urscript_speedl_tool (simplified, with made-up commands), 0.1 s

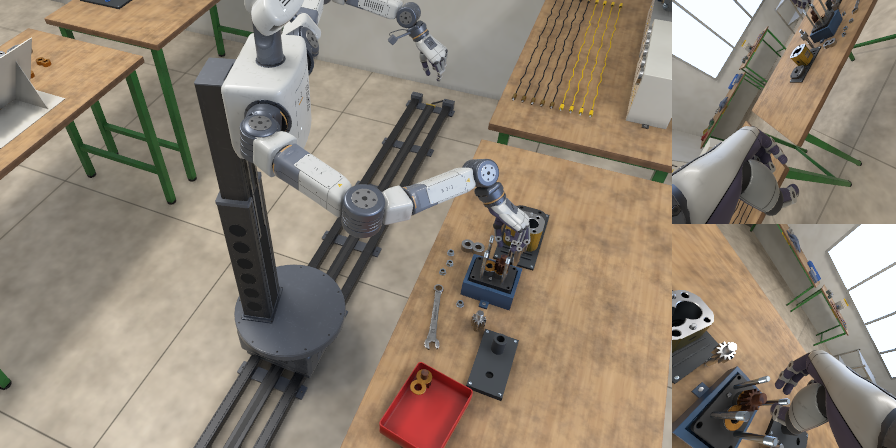R 413 1178 1026, -8 97 -24, 95 0 -32, 19, tips 15 30 124, 24 64 125, 7 64 126, -10 40 66, -21 39 60. L 303 1154 1791, 17 98 12, -66 2 75, 19, tips 15 -23 124, 15 -71 125, 7 -44 74, -10 -41 66, -21 -40 59. Base. Camera 1372, -2 73 69, 100 3 0

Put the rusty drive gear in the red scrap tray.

right: speedl(in_tool([0.029, -0.008, 0.093, 0.00, 0.00, 0.00]), a=5)
right: rq_move(207)
right: set_thumb([0.000, 0.000, 0.000])
right: set_index([0.000, 0.000, 0.000])
right: set_middle([0.000, 0.000, 0.000])
right: set_ring([0.000, 0.000, 0.000])
right: set_little([0.000, 0.000, 0.000])
left: speedl(in_tool([0.000, 0.000, 0.000, 0.00, 0.00, 0.00]), a=5)
left: rq_move(204)
left: set_thumb([0.000, 0.000, 0.000])
left: set_index([0.000, 0.000, 0.000])
left: set_middle([0.000, 0.000, 0.000])
left: set_ring([0.000, 0.000, 0.000])
left: set_little([0.000, 0.000, 0.000])
set_base([0.000, 0.000, 0.00])
